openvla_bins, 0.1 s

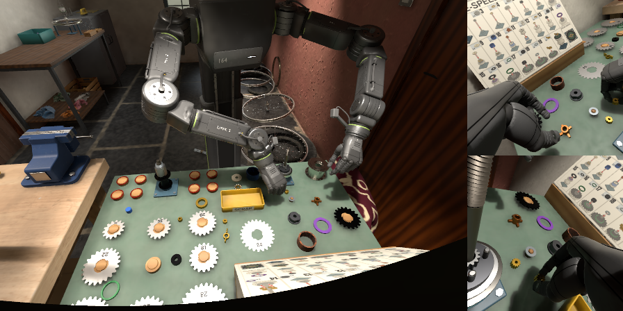R 146 120 728, 11 70 71, 55 55 -63, 1, tips 13 30 104, 13 50 105, 6 37 54, -9 35 49, -18 35 44. L 305 41 668, -34 67 66, 13 -66 74, 11, tips 12 -22 105, 12 -56 106, 6 -36 63, -8 -34 55, -18 -33 50. Base. Camera 1404, 0 -75 -66

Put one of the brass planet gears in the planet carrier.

129 118 128 128 132 132 1 128 128 128 128 128 128 128 128 128 128 129 127 128 129 127 128 128 128 128 128 128 36 128 128 128 128 128 128 128 128 128 128 128 128 128 128 128 128 128 128
